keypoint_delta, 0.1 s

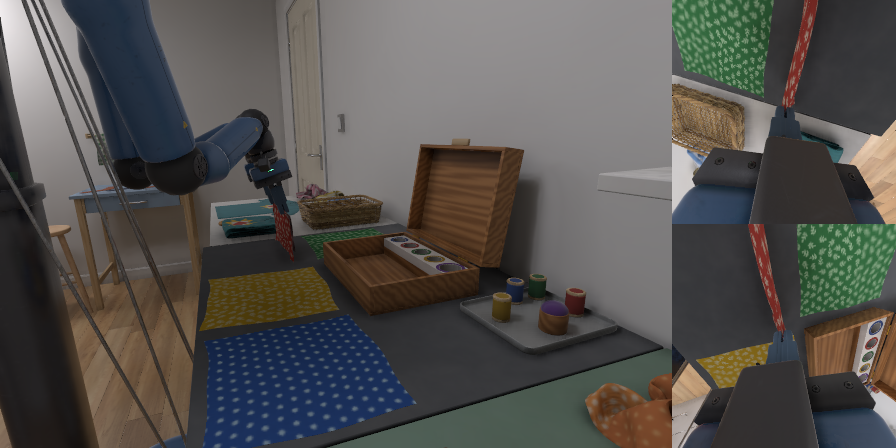R -148 190 971, 25 97 8, 92 -26 29, 2. L -200 190 1133, 25 97 8, -92 26 -30, 2. Base. Camera 332, -1 24 97, 100 4 0

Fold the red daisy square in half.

R500500500503500500495502498 L500500500504499502496501499 B500500500
